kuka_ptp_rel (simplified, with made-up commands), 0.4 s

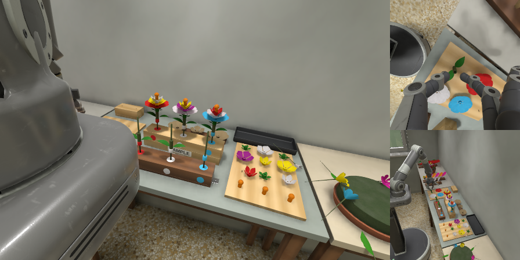R joints -36 46 11 107 -28 29 22, 438 380 84, 5 4 -100, 84 54 7, 23, tips 0 -24 176, 30 122 159, 0 22 178, -30 123 159. Torso joints 841. Base. Camera -23 -204 451, 85 19 -49, 27 -96 8

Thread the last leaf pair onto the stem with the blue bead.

PTP_REL {A1 -0.95, A2 3.54, A3 -1.27, A4 -1.18, A5 0.00, A6 -2.92, A7 1.47}
